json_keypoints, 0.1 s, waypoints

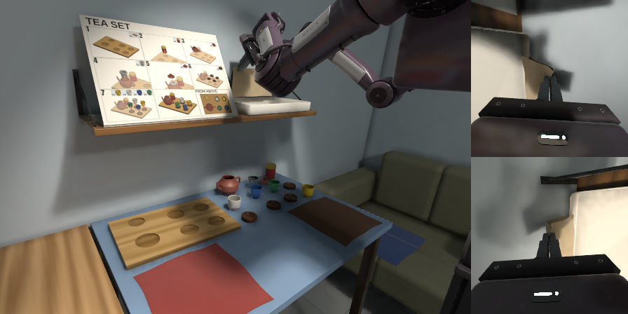R 738 -177 523, 76 1 -64, -64 0 -76, 2. L 736 20 523, 77 1 -64, 64 1 77, 2. Base. Camera -109 695 502, 74 -59 -31, -61 -79 5
{"right": {"points": [646.3, -177.7, 600.7, 745.2, -176.8, 532.0, 730.9, -176.9, 514.9]}, "left": {"points": [644.3, 18.1, 599.9, 743.3, 19.7, 531.2, 728.9, 19.5, 514.2]}, "base": [0.0, 0.0, 0.000]}

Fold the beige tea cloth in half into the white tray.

{"right": {"points": [645.0, -177.3, 600.6, 743.4, -176.2, 531.2, 730.5, -176.3, 515.8]}, "left": {"points": [643.9, 18.9, 600.0, 741.8, 20.4, 529.9, 728.8, 20.4, 514.6]}, "base": [0.5, 0.3, 0.000]}
